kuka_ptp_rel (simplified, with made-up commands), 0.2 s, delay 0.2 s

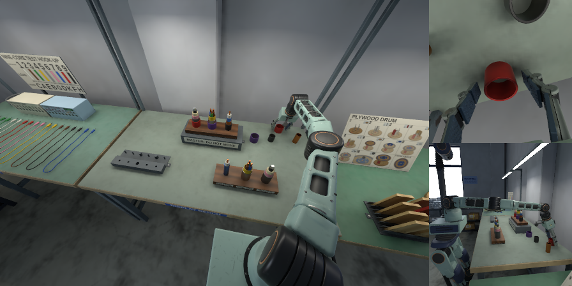R joints 30 89 78 34 -82 64 8, 806 -164 896, 34 -2 -94, 5 100 0, 80. Torso joints 418. Base. Head 10 48. Camera -2 149 1553, 66 12 -74, 17 -98 0

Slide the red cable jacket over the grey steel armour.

GRIP(43.7)
